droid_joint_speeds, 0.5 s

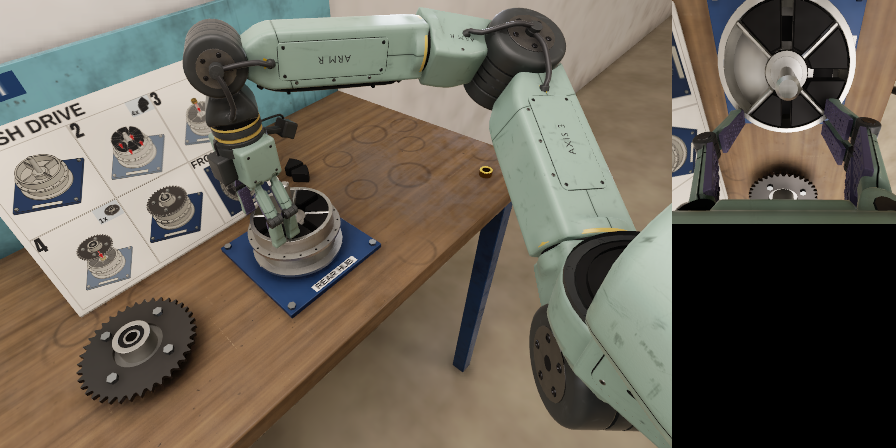R joints 33 114 -76 103 -64 97 151, 645 181 103, 0 0 -100, -97 -23 0, 88. Torso joints 595. Base. Camera 184 275 492, 67 -31 -67, -50 -86 -10

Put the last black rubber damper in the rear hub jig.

[0.24, 0.06, 0.20, 0.14, -0.06, -0.07, -0.02, 0.19, 0.000, 0.000, 0.000, 0.000]
